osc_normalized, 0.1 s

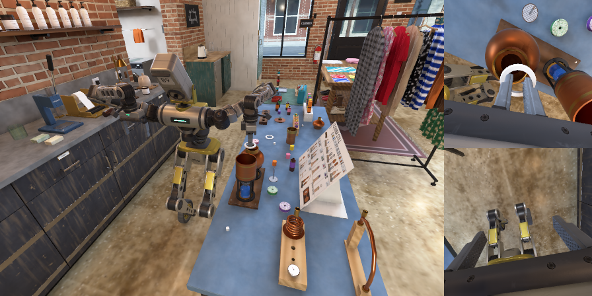R 315 -134 281, 0 0 -100, 0 -100 0, 110. L 183 411 221, 0 1 -100, 97 23 0, 18. Base. Camera 1098 569 751, -81 -27 -51, -29 95 -4

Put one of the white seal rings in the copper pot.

[0.000, 0.000, 0.000, 0.000, 0.000, 0.000, -1.00, -0.028, 0.010, -0.016, -0.004, -0.005, 0.001, 0.63, 0.000, 0.000, 0.000]
